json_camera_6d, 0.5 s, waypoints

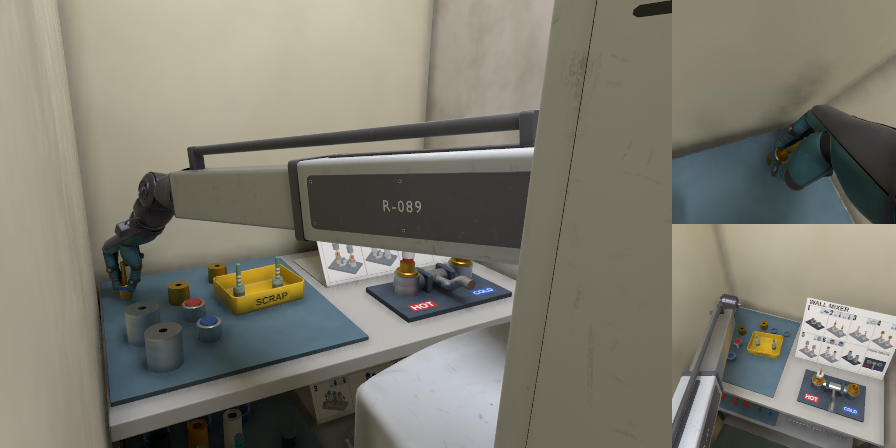R -428 121 945, -2 96 28, -90 -14 41, 16, tips 15 31 122, 24 62 123, 7 63 123, -8 30 71, -16 31 63. Base. Camera 433, 2 -96 -28
{"arm": {"position": [-0.428, 0.121, 0.945], "rotation": [-0.433, 0.240, -0.869, -0.901, -0.140, 0.411], "gripper": 0.016, "thumb": [0.015, 0.031, 0.122], "index": [0.024, 0.062, 0.123], "middle": [0.007, 0.063, 0.123], "ring": [-0.008, 0.030, 0.071], "little": [-0.016, 0.031, 0.063]}, "base": [0.000, 0.000, 0.000]}

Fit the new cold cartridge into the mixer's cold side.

{"arm": {"position": [-0.380, 0.051, 0.933], "rotation": [-0.450, 0.239, -0.861, -0.893, -0.144, 0.426], "gripper": 0.001, "thumb": [0.017, 0.045, 0.117], "index": [0.023, 0.055, 0.122], "middle": [0.006, 0.056, 0.120], "ring": [-0.008, 0.029, 0.064], "little": [-0.017, 0.031, 0.057]}, "base": [0.000, 0.000, 0.000]}
